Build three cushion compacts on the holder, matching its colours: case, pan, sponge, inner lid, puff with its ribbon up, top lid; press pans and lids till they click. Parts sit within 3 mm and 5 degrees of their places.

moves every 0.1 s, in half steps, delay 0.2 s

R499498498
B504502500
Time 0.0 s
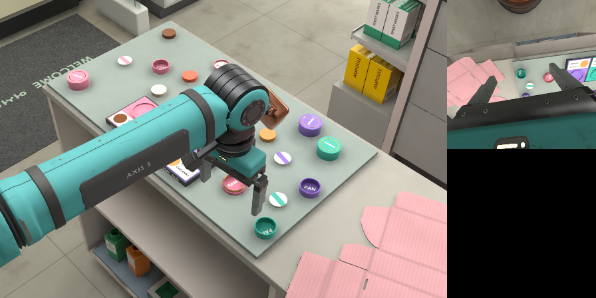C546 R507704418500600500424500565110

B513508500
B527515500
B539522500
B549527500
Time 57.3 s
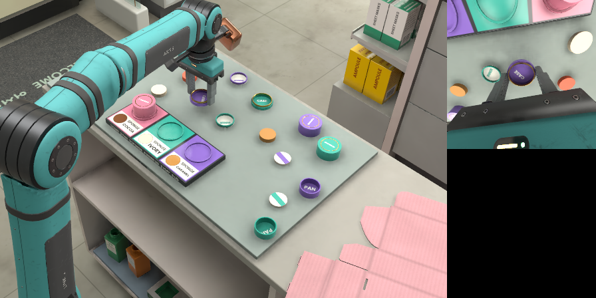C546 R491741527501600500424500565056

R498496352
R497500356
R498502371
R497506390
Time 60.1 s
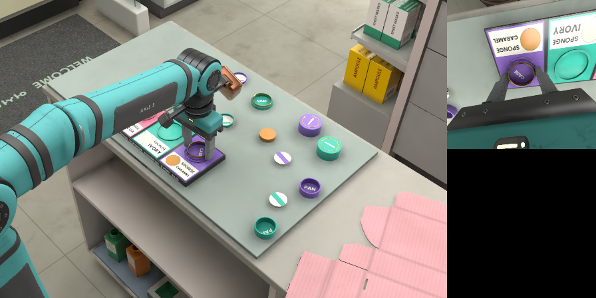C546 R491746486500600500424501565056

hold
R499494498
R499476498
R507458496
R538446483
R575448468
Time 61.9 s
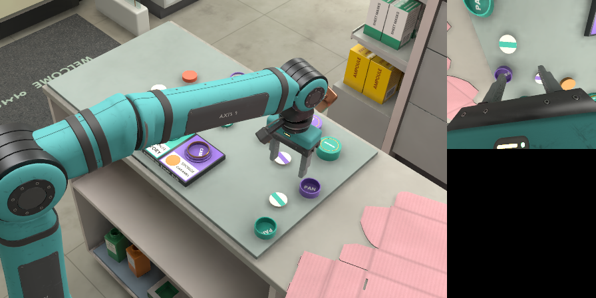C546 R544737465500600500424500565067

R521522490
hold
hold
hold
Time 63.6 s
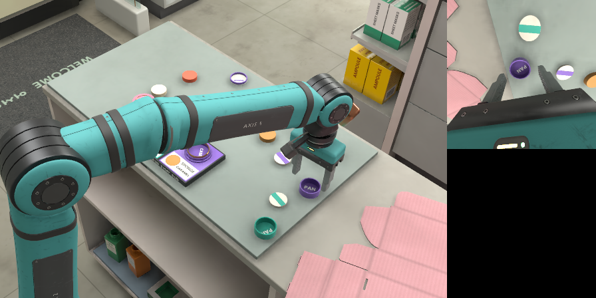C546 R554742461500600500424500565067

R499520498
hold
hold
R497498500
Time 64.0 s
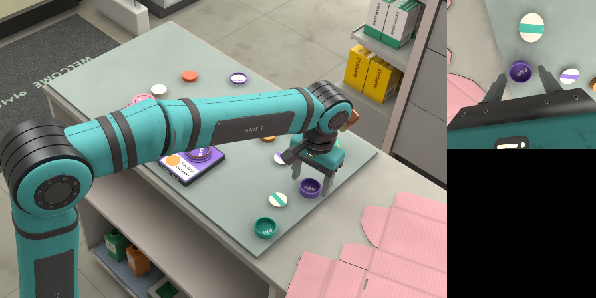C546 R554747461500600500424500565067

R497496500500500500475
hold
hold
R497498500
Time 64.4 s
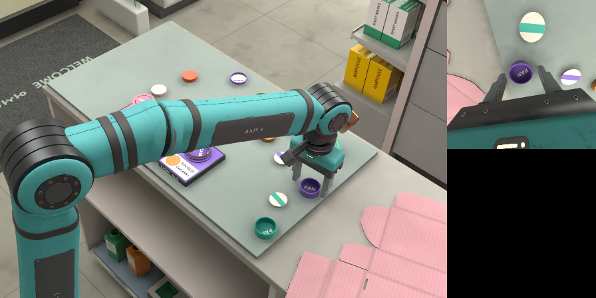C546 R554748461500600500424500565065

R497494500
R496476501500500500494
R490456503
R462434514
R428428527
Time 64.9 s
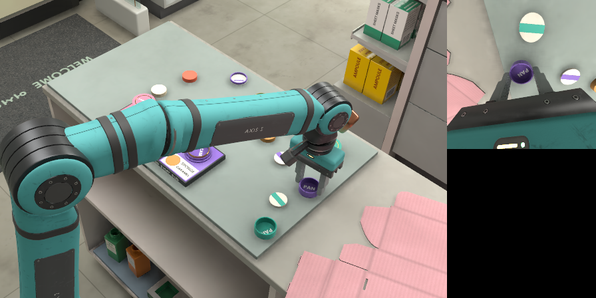C546 R554747461500600500424500565047

R392438539
R371456549
R359476554
R353488556
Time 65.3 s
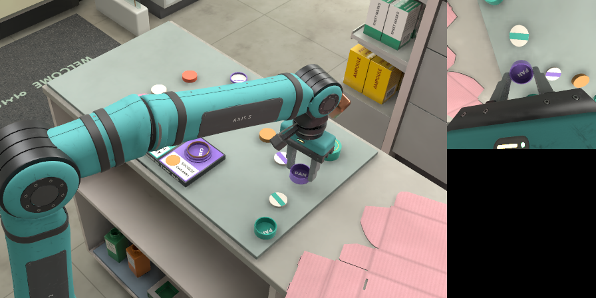C546 R546737464500600500424501565047

R351494556501500502500
R351496556
R351498556
R355500555
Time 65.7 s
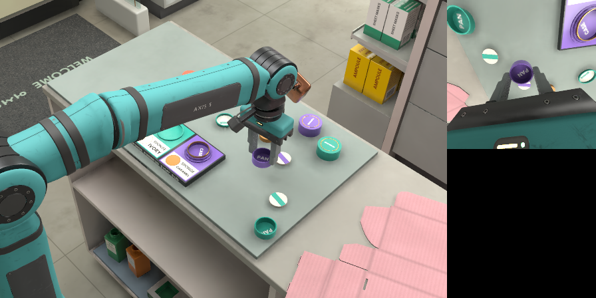C546 R525735473501600499424501565047

R367504550
R384506543
R414512531
R441516521
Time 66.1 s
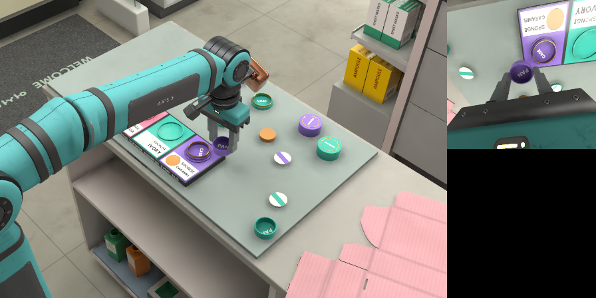C546 R505735480501600500424501564047

R468520511
R484518506
R493512501
hold
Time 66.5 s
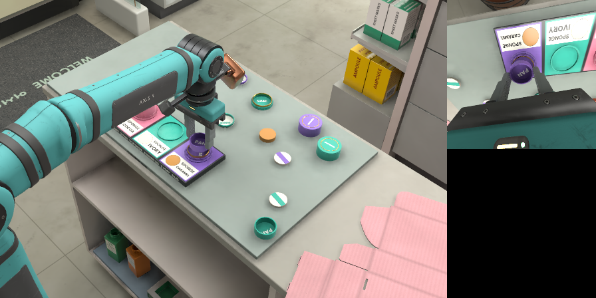C546 R491737485500600500424500565047

hold
hold
hold
hold
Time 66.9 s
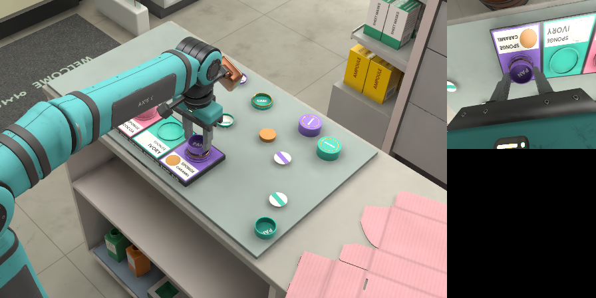C546 R490739486500600500424500565047

hold
R500498497
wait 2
R502502499
R501506502
R501512502
R500516500
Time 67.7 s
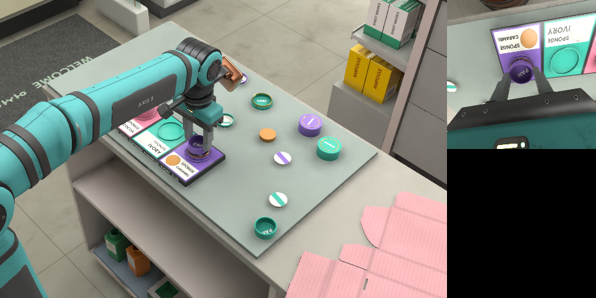C546 R491739486500600500424500565047

R499516498
R499514498
hold
R500506500500500500510
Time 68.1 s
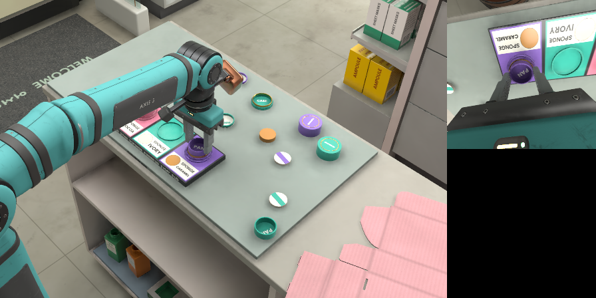C546 R491742486500600500424500565047

hold
hold
hold
R499496498
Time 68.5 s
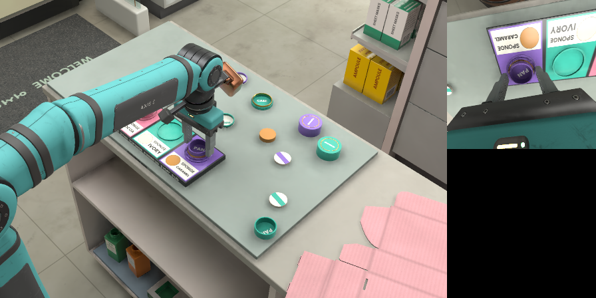C546 R491743486500600500424500565057

R499484498
R499474498
R497474497
R496482495
hold
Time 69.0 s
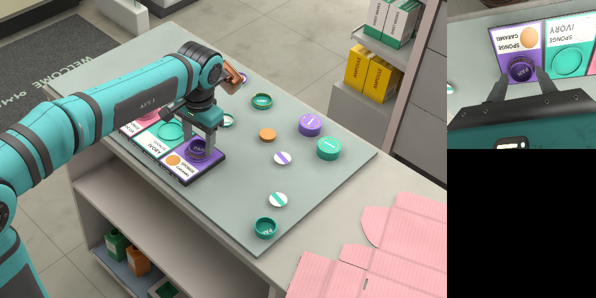C546 R491741486500600500424500565057

hold
R499498498500500500479
hold
hold
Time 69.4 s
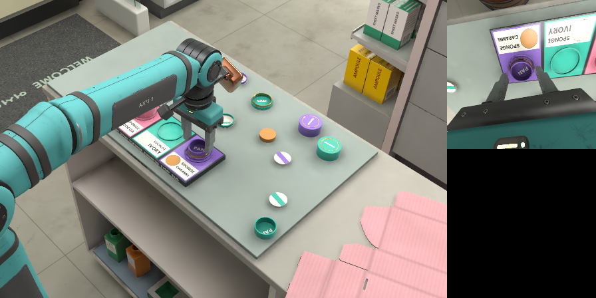C546 R491740486500600500424500565057

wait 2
R499504498
R499512498
R499520498
R499524498
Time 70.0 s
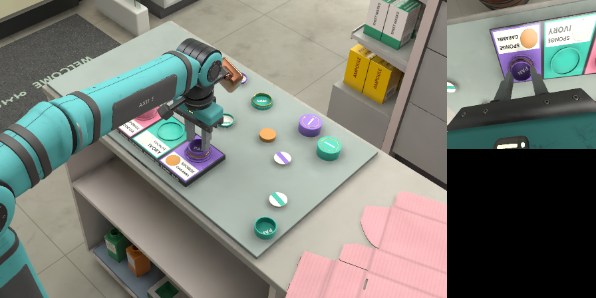C546 R491740486500600500424500565036

R499526498
R499532498
R499532498500500500500
hold
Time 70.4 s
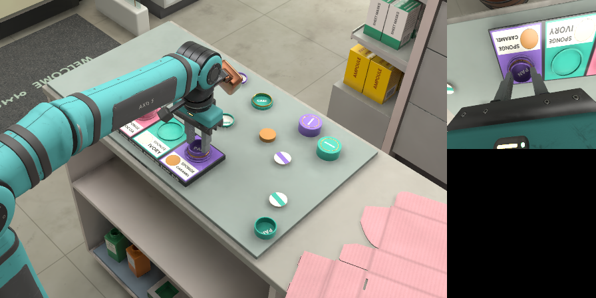C546 R490741486500600500424500565036

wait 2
R499510498
R502490499
R511478504
R527470511
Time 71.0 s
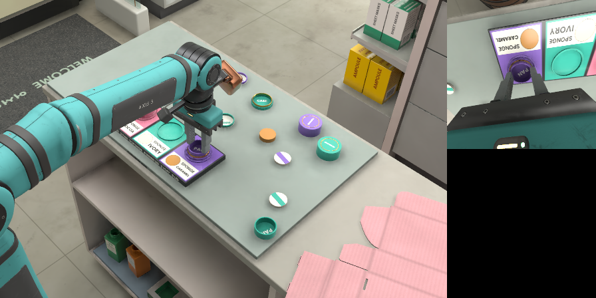C546 R490742486500600500424500565036

R559470523
R592480538500500500523
R618490550
R633498555
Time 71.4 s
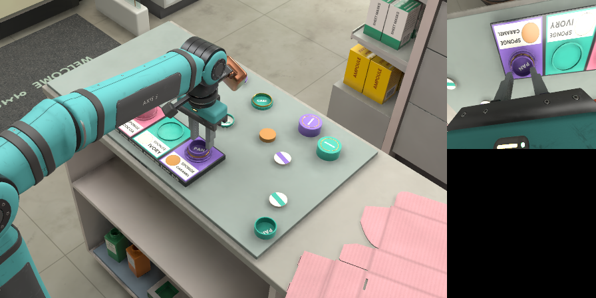C546 R493739487500600500424500564036

R637502557
R634506556
R622514551
R602522542
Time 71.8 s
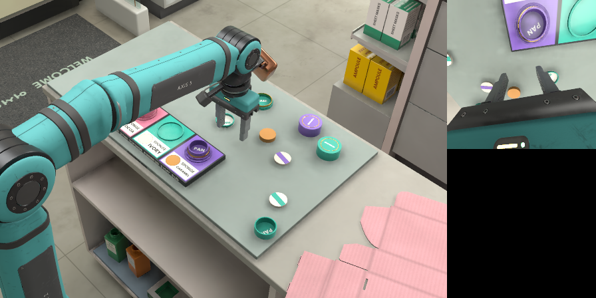C546 R513738495499600500424500564059

R571528529
R543530516
R519522507
hold
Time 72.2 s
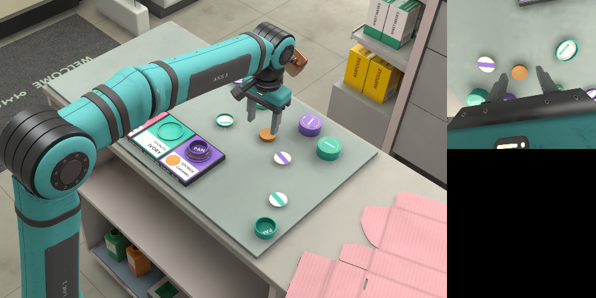C546 R530741503499600500424500565059

hold
hold
hold
R499508498
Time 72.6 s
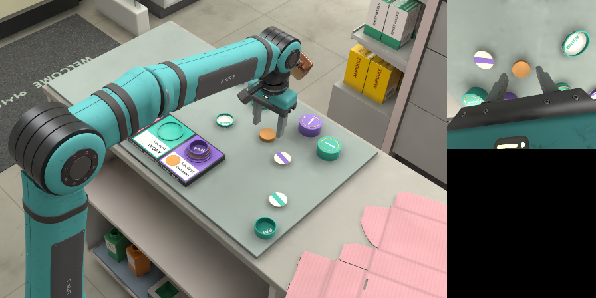C546 R533744504500600500424500564059

R499520498
R499526498
R499526498
R499518498
hold
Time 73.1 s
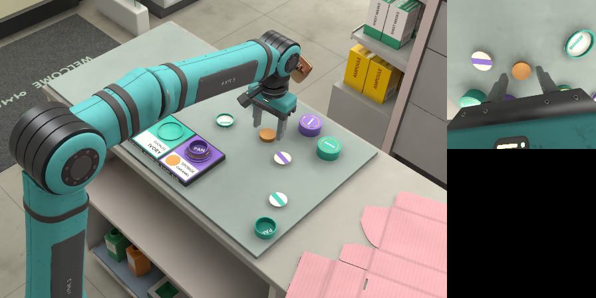C546 R533746504500600500424500564059

hold
hold
R499498498500500500476
hold
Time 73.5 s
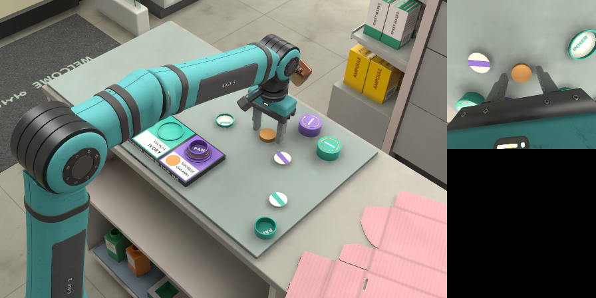C546 R533749504500600500424500564059

hold
hold
R499488498
R499470498
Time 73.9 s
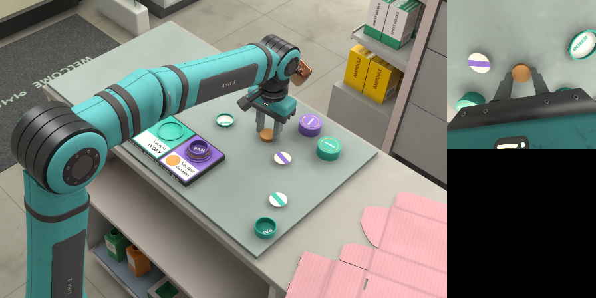C546 R533749504500600500424500564038

R486448493
R466426484
R437422472
R410432461
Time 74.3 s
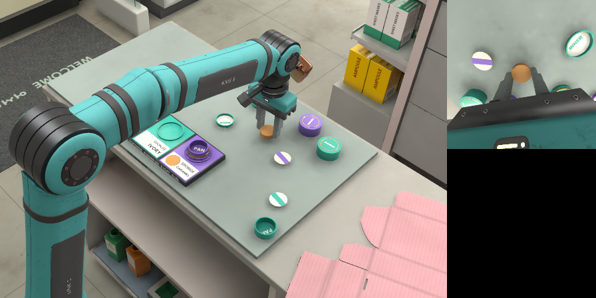C546 R533745503500600500424500565038

R387452454
R375472448
R373486445500500500500
R371494444
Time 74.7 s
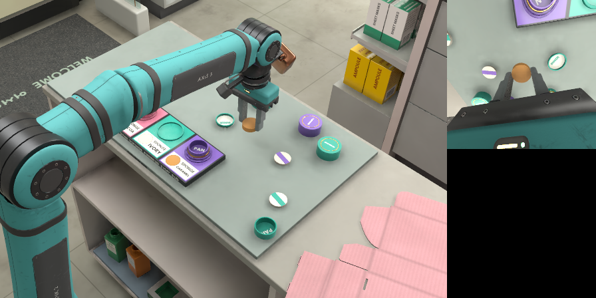C546 R519735498500600500424500564038

R381500449
R393504454
R418508464
R444514474
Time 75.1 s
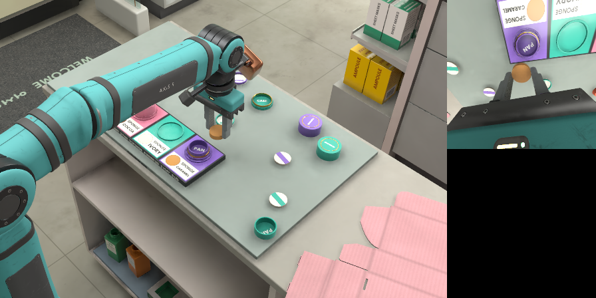C546 R500734490501600500424501564038

R466516484
R484518493
R492514496
R497508497
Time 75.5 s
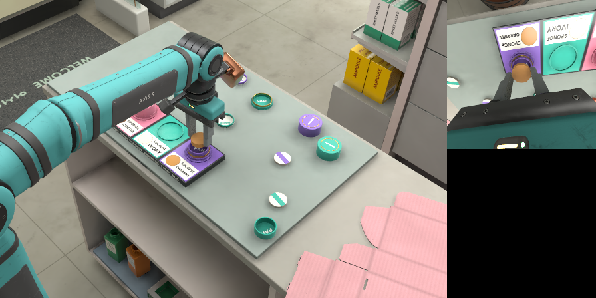C546 R491737486500600500424500564038

hold
hold
hold
R500502500
R500504500
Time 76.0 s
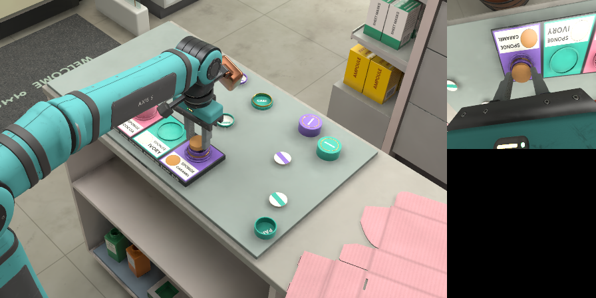C546 R491738486500600500424500564038

R500510500
R500512500
R499512498
R499510498
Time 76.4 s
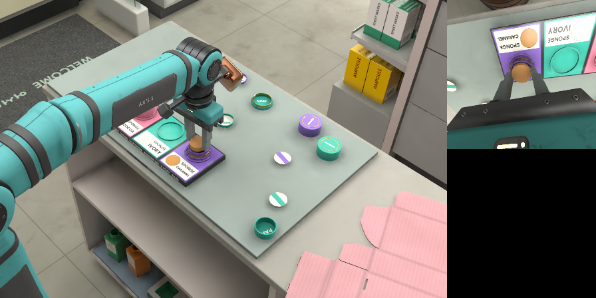C546 R491739486500600500424500564038

R499506498
R499502498500500500512
hold
hold
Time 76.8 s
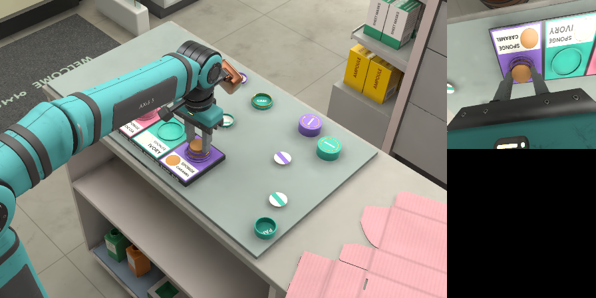C546 R491741486500600500424500564038

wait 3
R501484504
R506470516
R517468551
R528474586500500500516
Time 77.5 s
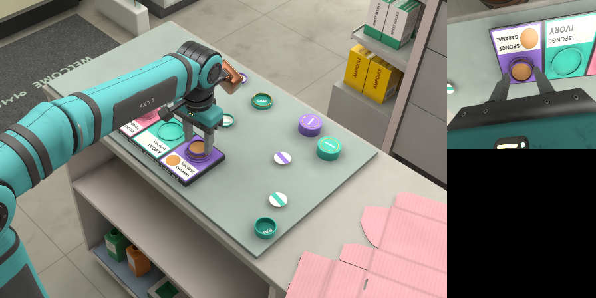C546 R491741486500600500424500564050

R541486617
R547492633
R547496639
R548498640
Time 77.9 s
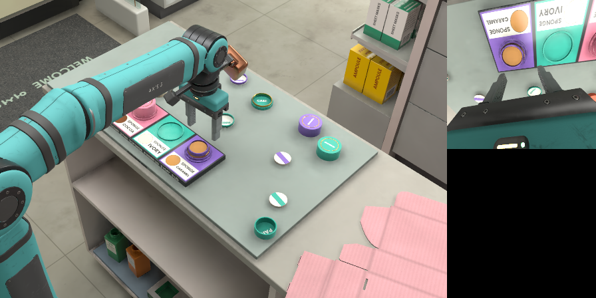C546 R494737496500600500424500564066

R548498640
R548498643
R548498643
R549500642
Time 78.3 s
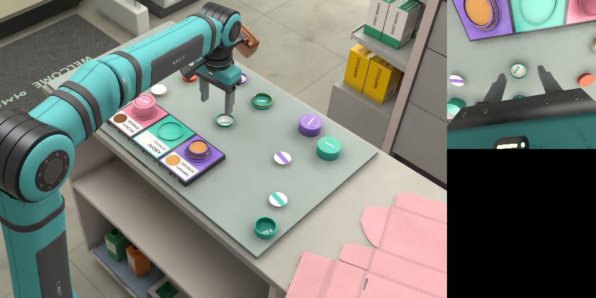C546 R502737518500600499424501564066

R548506640
R546512634
R540522618
R535532596
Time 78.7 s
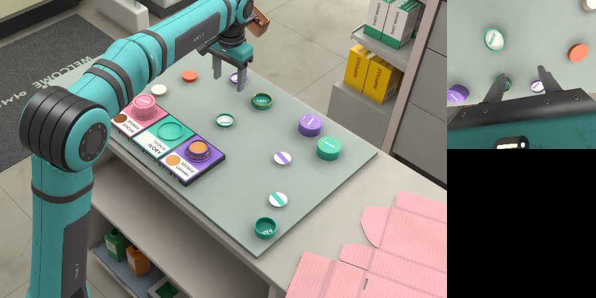C546 R510737541500600499424501565066

R523536564
R513536537
R504524515
R501512504
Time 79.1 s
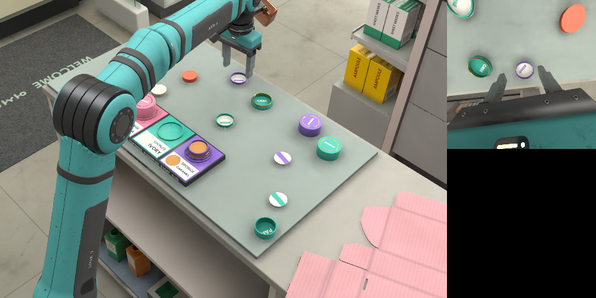C546 R515740556500600499424501564066

hold
hold
hold
hold
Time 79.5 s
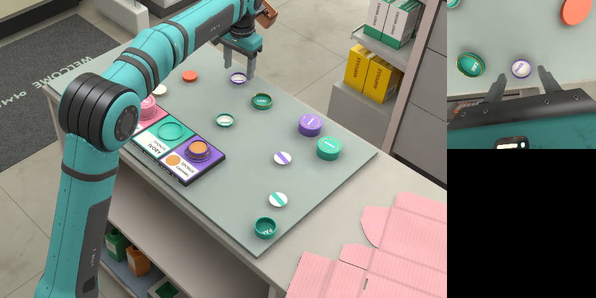C546 R516745560500600500424500564066

R500510497
R500520497
R500528497
R499526498
R499518498
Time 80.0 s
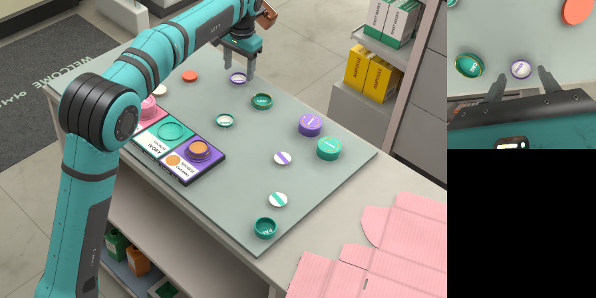C546 R516746560500600500424500564066

hold
hold
hold
R500498497500500500476
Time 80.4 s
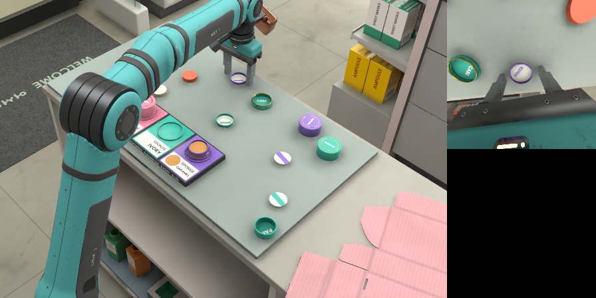C546 R516750560500600500424500564066

hold
hold
hold
R500486497
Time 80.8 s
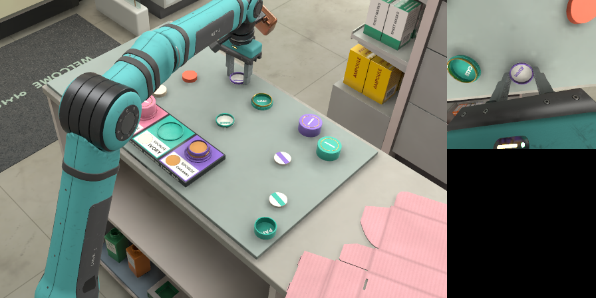C546 R516750560500600500424500564047

R499466496502500499495
R493442480
R484420453
R471418420
R461432389
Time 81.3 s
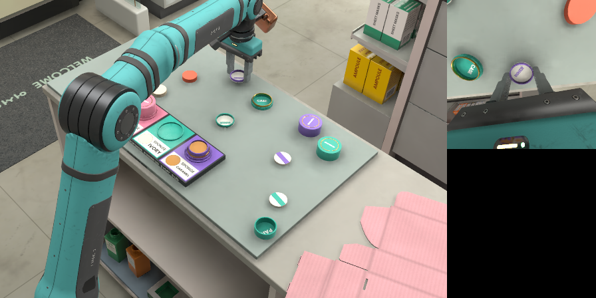C546 R516747559500600500424500564047

R455456368
R452476355498500501500
R449488352
R448494351
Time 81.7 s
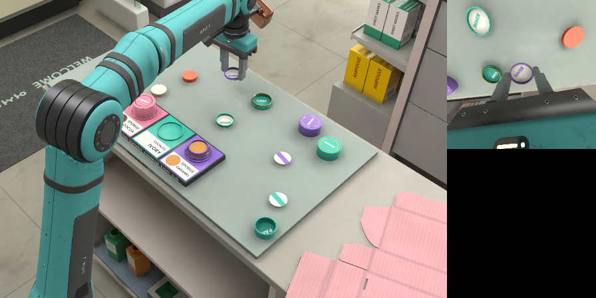C546 R511736545501600500424500564047

R448496351
R448498351
R449498349
R449500352
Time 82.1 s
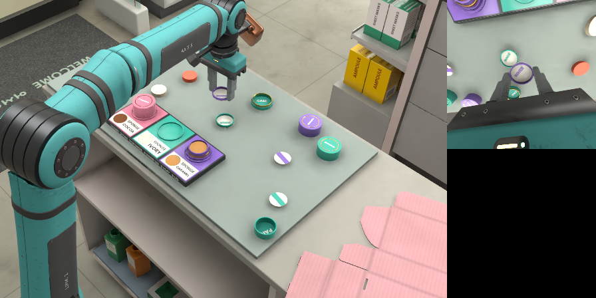C546 R503735522500600500423500564047

R451502361
R455504375
R465508399
R475512430
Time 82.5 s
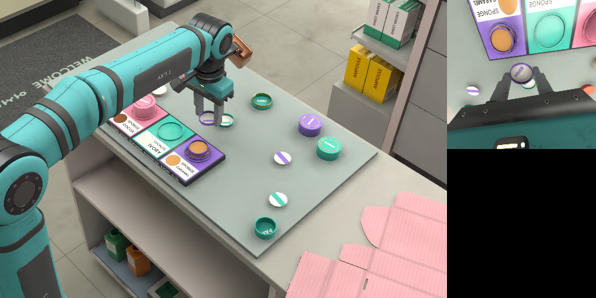C546 R496735502500600500424500564047

R485516458
R492518478
R497516490
hold
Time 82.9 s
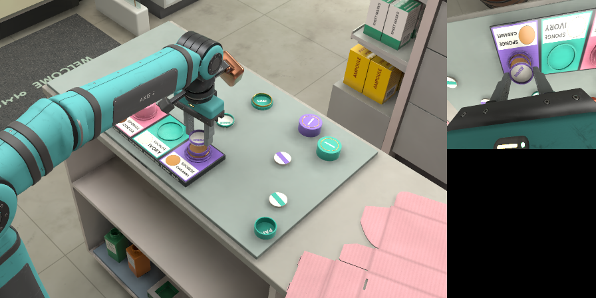C546 R491737487500600500424500564047

hold
R499500498
hold
hold
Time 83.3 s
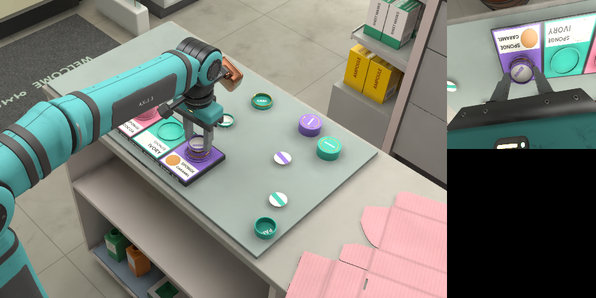C546 R491739486500600500424500564047

R499502498
R500504500
R500506500
R500506500
R499504498
R499504498500500500510
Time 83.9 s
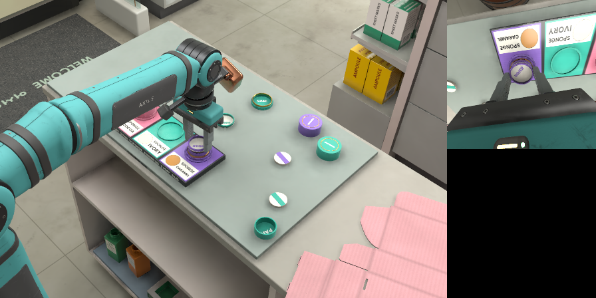C546 R491740486500600500424500564047

hold
hold
R499498498
R499496498
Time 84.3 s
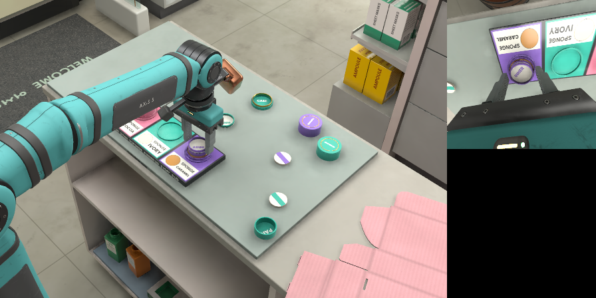C546 R491741486500600499424500564057

R499484498
R499474498
R499474498
R497482497
hold
